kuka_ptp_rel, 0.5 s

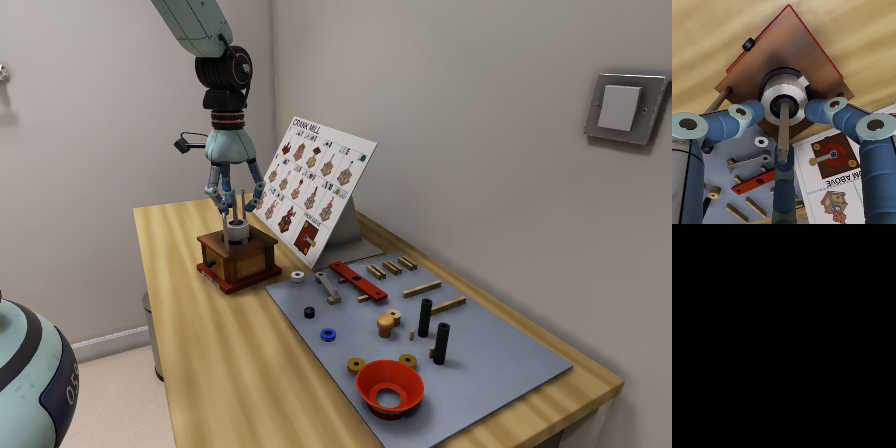R joints -34 27 110 -5 40 5, 381 255 153, -1 -2 -100, 84 55 -2, 38, tips 0 -26 147, 24 14 147, -24 14 147. Torso joints 317. Base. Camera 210 -494 428, 43 81 -39, 89 -46 3

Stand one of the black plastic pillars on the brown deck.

PTP_REL {A1 5.80, A2 -6.16, A3 -3.03, A4 1.08, A5 8.88, A6 -7.02}
GRIP(21.8)
SET_thumb({thumb_x 0.0, thumb_y 0.9, thumb_z -0.1})
SET_index({index_x -1.0, index_y -0.2, index_z -0.3})
SET_middle({middle_x 0.9, middle_y -1.1, middle_z -0.3})
